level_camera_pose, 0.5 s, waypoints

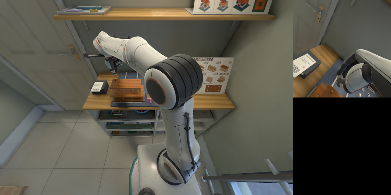R -242 449 622, 0 100 1, -19 -2 98, 9, tips 22 51 176, 34 80 178, 9 83 178, -14 61 79, -31 59 72. Base. Camera 655, 0 77 64, 100 0 0
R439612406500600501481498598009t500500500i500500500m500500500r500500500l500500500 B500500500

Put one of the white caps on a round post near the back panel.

R441612393500600500481500598000t501508498i499496499m500495498l501500500
